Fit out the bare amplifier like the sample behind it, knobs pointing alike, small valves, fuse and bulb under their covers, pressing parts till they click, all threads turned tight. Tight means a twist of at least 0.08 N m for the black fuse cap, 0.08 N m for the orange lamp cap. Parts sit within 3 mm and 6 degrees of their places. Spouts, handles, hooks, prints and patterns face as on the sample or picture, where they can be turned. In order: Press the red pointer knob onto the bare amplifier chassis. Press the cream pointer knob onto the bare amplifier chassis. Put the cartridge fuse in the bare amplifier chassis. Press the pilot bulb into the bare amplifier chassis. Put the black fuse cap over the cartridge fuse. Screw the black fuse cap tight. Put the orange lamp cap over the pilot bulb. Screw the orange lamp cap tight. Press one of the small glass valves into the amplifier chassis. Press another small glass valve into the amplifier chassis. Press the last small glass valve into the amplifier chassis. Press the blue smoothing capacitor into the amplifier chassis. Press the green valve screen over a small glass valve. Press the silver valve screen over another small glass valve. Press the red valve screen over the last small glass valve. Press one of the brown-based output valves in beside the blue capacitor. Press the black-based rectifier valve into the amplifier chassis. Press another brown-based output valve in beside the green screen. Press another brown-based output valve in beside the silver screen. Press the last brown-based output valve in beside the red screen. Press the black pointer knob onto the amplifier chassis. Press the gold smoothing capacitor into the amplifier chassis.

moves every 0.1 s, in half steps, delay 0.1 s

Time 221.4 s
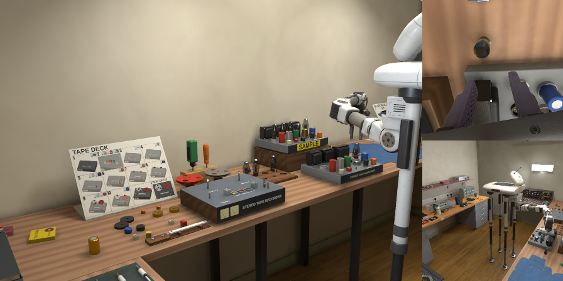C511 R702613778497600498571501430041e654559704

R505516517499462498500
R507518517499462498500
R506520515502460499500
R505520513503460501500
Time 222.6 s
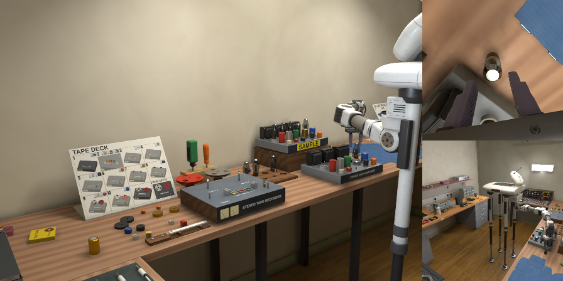C511 R704625784499600499600501499041e660565707

hold
R500500500
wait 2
R500516500
R500536500
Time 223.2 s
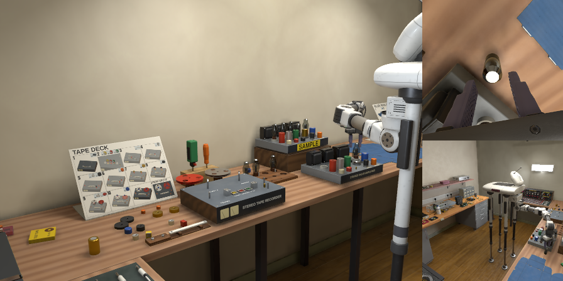C511 R704626785500600500600501503041e659566706

R499554498
R500556500e499524503
R500548500e501516502
R500534500
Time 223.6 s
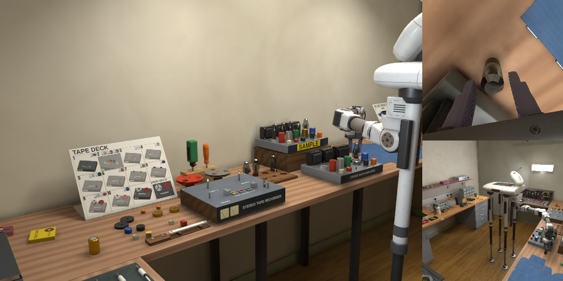C511 R704634784499600499600501503041e659570707

R500518500
R500506500
hold
hold
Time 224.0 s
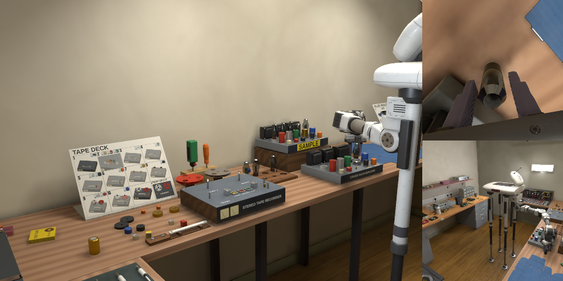C511 R704639784499600499600501503041e659572707

R500500500500500500460
R500500500500500500460
R500500500500500500460
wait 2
R500500500500500500472
hold
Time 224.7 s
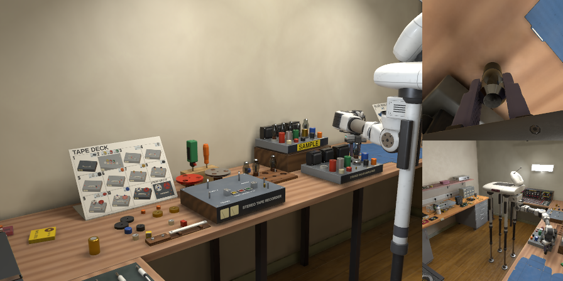C511 R704639784499600500600501503027e659572707

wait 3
R500482500
R500462500500502500500
R497434497500504500500
R494418490500506500500
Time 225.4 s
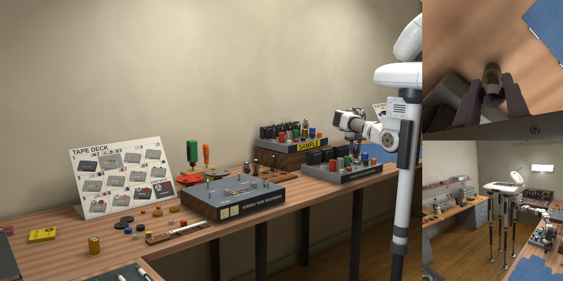C511 R704634784500600500600500502027e659570707

R488404481500506500500e479446487
R485398474500508500500e476440484
R478396463498508501500e466442475
R475402454498508501500e457448470
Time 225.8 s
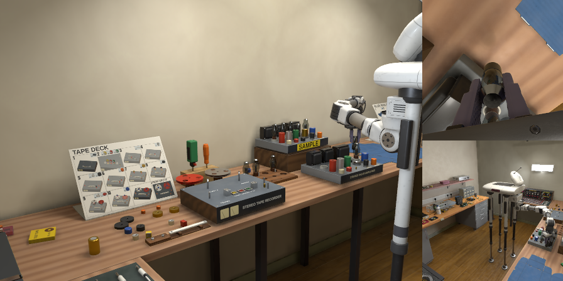C511 R702615781500600500600500497027e655561704

R467410447500508500500e449448465
R463418437500508500500e441452457
R457432427498508501500e434460451
R451452418497508499500e427466444
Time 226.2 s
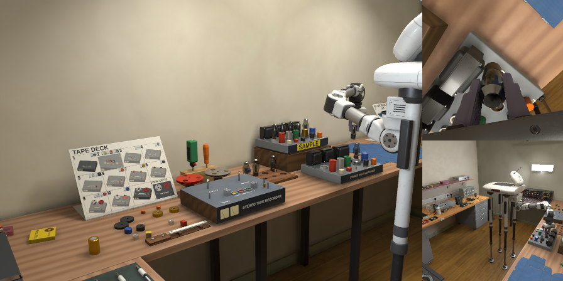C511 R695598769499600500600501492027e645550697

R448488416497508499500
R450524417499508498500
R461564432497508499500
R471588451498508501500e448538469
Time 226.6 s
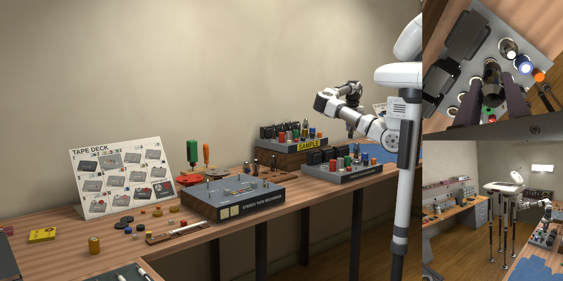C511 R685597753500600500599500486027e629547686

R483598470498508501500e465540482
R491592482500506500500e474540489
R494576492500506500500e483536496
R498558496e492528501
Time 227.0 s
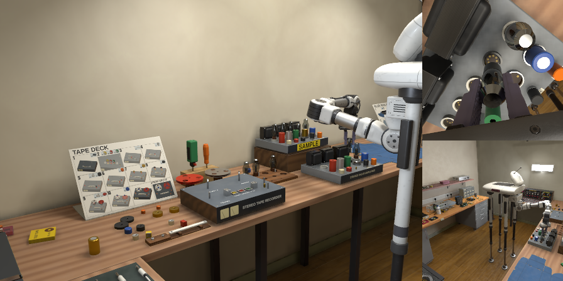C511 R682615747500600499598500481027e621554681

R500532500500502500500
hold
hold
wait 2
R500508500
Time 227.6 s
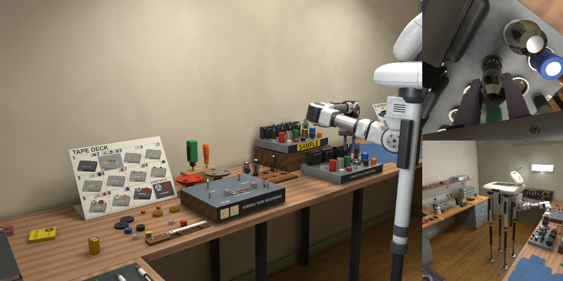C511 R682621747500600499598500480027e620558682

R500516500
R500520500
R500518500
R500518500
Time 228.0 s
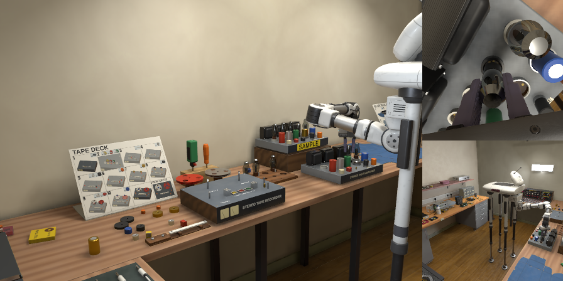C511 R682623747500600499598500480027e620560682

R500520500
R500526500
R500528500
R500526500
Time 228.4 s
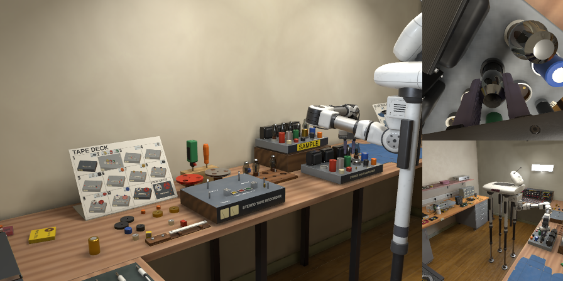C511 R682625747500600500598500480027e620561682

hold
hold
R500510500
R500502500500500500511e498492496
R500500500
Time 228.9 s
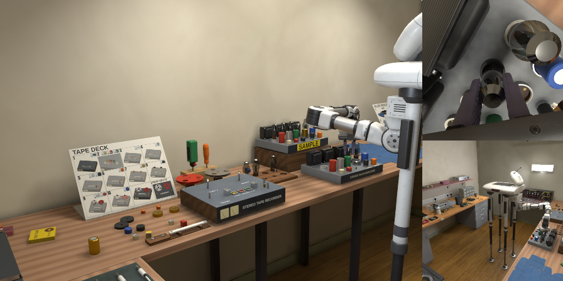C511 R682626747500600500598500480027e620562682

hold
R500498500
hold
hold
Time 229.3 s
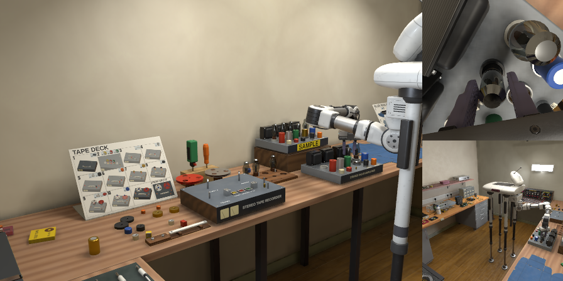C511 R682626747500600500598500480038e620561682

hold
R500480500
R500458500
R496430500500496500500
R487414501500492500513e501456487
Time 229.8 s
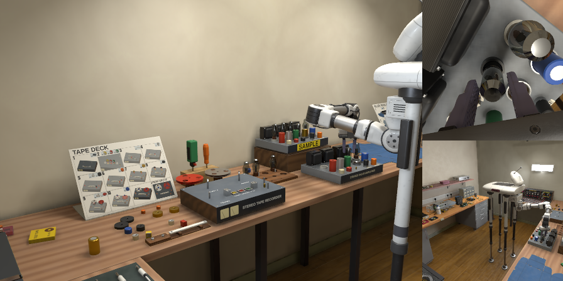C511 R682622747500600500598500480038e620559682

R465404499500486500500e494450474
R439408499500482500500e485454465
R415424498500480500500e475468456
R402438499500480500500e474472452
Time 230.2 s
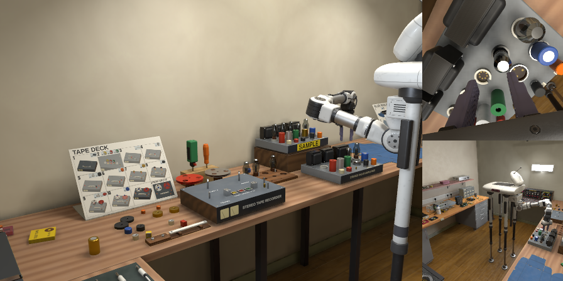C511 R676605747500600500599500488038e619551677

R393454497500480500500
R389462498500478500500
R384472498498478501500
R384480498498478501500e479492461
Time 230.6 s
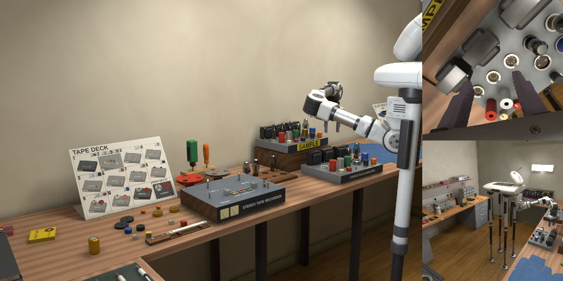C511 R655594747500600500600500503051e613547668

R382488497500480500500
R383492499500480500500
R383500499500478500500
R383506499501478502500e487506479
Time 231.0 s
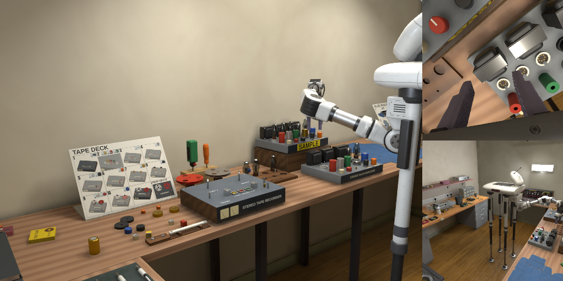C511 R632591746501600500599499517051e609547661

R384514498501478502500e489506483
R384520498501480502500e490510487
R386532497500480500500e490522496
R389542498500480500500e491528499
